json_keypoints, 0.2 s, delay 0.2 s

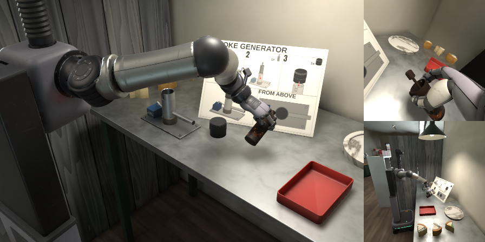R 494 -412 953, 36 -7 -93, -18 -98 0, 35, tips 13 15 104, 20 63 105, 6 63 105, -9 36 47. Base. Camera -402 -821 1563, 65 55 -52, 62 -79 -5
{"arm": {"points": [450.5, -403.8, 1064.7, 499.1, -384.9, 953.1, 489.3, -439.0, 953.2], "thumb": [12.8, 15.2, 104.2], "index": [20.0, 62.6, 105.0], "middle": [5.6, 63.1, 105.4], "ring": [-8.8, 35.5, 47.0]}, "base": [0.0, 0.0, 0.000]}

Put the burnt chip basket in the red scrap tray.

{"arm": {"points": [385.4, -447.2, 1069.0, 463.6, -436.7, 976.3, 458.7, -476.4, 976.3], "thumb": [14.6, 37.8, 98.2], "index": [18.7, 50.3, 102.3], "middle": [5.0, 51.6, 101.2], "ring": [-8.8, 35.5, 46.9]}}
